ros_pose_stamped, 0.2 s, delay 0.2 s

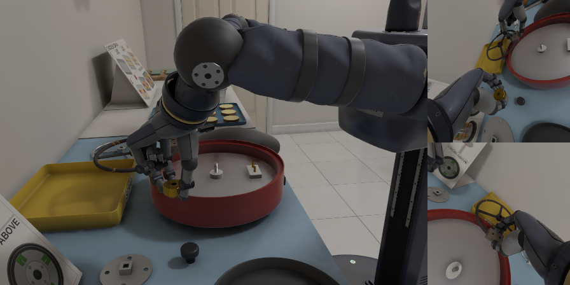R 627 17 122, 16 -2 -99, 98 -10 17, 18, tips 15 30 124, 24 63 126, 7 64 125, -10 43 56, -22 42 51. L 669 247 139, 0 0 -100, -45 89 0, 23, tips 14 -27 124, 24 -65 125, 6 -66 125, -10 -43 55, -22 -41 51. Base. Camera 735 685 376, -26 -89 -36, -95 30 -4
right_pose: {position: {x: 0.6269, y: 0.0174, z: 0.1222}, orientation: {x: 0.739, y: 0.668, z: 0.056, w: 0.062}}
right_gripper: {position: 0.0185}
right_thumb: {thumb_x: 0.0152, thumb_y: 0.0303, thumb_z: 0.1241}
right_index: {index_x: 0.0239, index_y: 0.0635, index_z: 0.1260}
right_middle: {middle_x: 0.0072, middle_y: 0.0641, middle_z: 0.1252}
right_ring: {ring_x: -0.0105, ring_y: 0.0425, ring_z: 0.0558}
right_little: {little_x: -0.0219, little_y: 0.0417, little_z: 0.0508}
left_pose: {position: {x: 0.6687, y: 0.2473, z: 0.1391}, orientation: {x: 0.231, y: -0.973, z: -0.002, w: 0.002}}
left_gripper: {position: 0.0228}
left_thumb: {thumb_x: 0.0144, thumb_y: -0.0275, thumb_z: 0.1241}
left_index: {index_x: 0.0241, index_y: -0.0646, index_z: 0.1249}
left_middle: {middle_x: 0.0061, middle_y: -0.0660, middle_z: 0.1251}
left_ring: {ring_x: -0.0102, ring_y: -0.0428, ring_z: 0.0555}
left_little: {little_x: -0.0218, little_y: -0.0415, little_z: 0.0507}
base: {forward: 0.0000, left: 0.0000, turn_left: 0.000}

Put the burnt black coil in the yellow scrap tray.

right_pose: {position: {x: 0.7149, y: -0.0204, z: 0.1238}, orientation: {x: 0.714, y: 0.694, z: 0.067, w: 0.062}}
right_gripper: {position: 0.0038}
right_thumb: {thumb_x: 0.0183, thumb_y: 0.0577, thumb_z: 0.1133}
right_index: {index_x: 0.0217, index_y: 0.0475, index_z: 0.1207}
right_middle: {middle_x: 0.0058, middle_y: 0.0517, middle_z: 0.1197}
right_ring: {ring_x: -0.0107, ring_y: 0.0428, ring_z: 0.0555}
right_little: {little_x: -0.0215, little_y: 0.0417, little_z: 0.0508}
left_pose: {position: {x: 0.6684, y: 0.2472, z: 0.1396}, orientation: {x: 0.231, y: -0.973, z: -0.002, w: 0.002}}
left_gripper: {position: 0.0082}
left_thumb: {thumb_x: 0.0149, thumb_y: -0.0434, thumb_z: 0.1193}
left_index: {index_x: 0.0223, index_y: -0.0590, index_z: 0.1233}
left_middle: {middle_x: 0.0063, middle_y: -0.0560, middle_z: 0.1215}
left_ring: {ring_x: -0.0104, ring_y: -0.0428, ring_z: 0.0556}
left_little: {little_x: -0.0211, little_y: -0.0406, little_z: 0.0513}
